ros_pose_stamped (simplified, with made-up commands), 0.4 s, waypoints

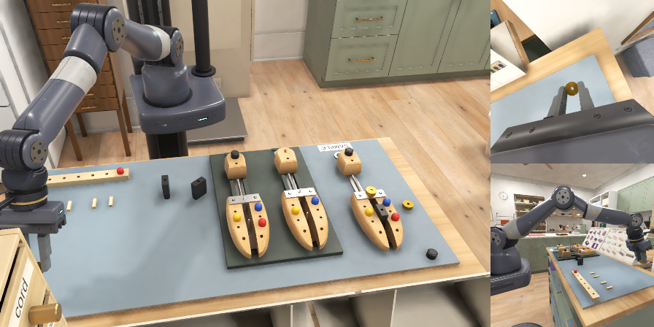R 695 -365 100, 39 -13 -91, -31 -95 1, 24. Base. Camera 1285 -153 766, -72 25 -64, 32 95 1
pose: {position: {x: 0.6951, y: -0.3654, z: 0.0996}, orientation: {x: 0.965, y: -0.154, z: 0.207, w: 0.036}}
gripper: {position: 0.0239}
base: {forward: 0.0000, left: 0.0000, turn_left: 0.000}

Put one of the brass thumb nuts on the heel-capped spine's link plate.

pose: {position: {x: 0.6797, y: -0.2466, z: 0.1333}, orientation: {x: 0.950, y: 0.235, z: 0.201, w: -0.050}}
gripper: {position: 0.0141}
base: {forward: 0.0000, left: 0.0001, turn_left: 0.000}
